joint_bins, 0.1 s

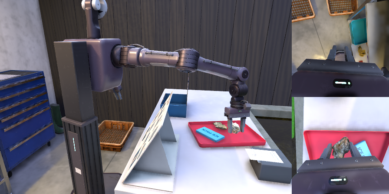R joints 77 92 -99 54 -74 5 15, 242 -749 870, -11 -9 -99, -63 78 0, 56. L joints 69 58 -92 111 -56 -22 -44, 460 187 829, 26 -17 -95, 0 -98 17, 26. Torso joints 736. Base. Camera -732 -801 1342, 81 49 -31, 51 -86 -2

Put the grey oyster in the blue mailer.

130 135 130 144 127 123 134 107 128 128 128 128 128 128 128 61 128 128 128 128
